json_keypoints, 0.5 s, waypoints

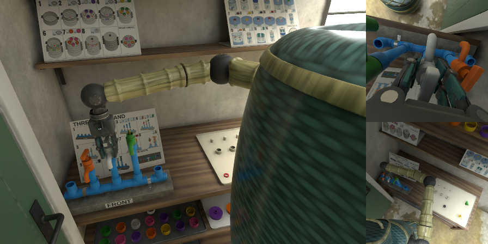R 626 346 246, 0 0 -100, 27 96 0, 33. Base. Camera -90 328 722, 81 -34 -48, -41 -91 -4
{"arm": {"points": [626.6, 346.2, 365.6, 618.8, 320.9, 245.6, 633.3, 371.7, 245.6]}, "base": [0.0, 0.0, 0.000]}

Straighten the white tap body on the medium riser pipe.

{"arm": {"points": [627.5, 346.1, 360.8, 616.8, 311.4, 240.9, 636.6, 380.7, 240.7]}, "base": [0.0, 0.0, 0.001]}
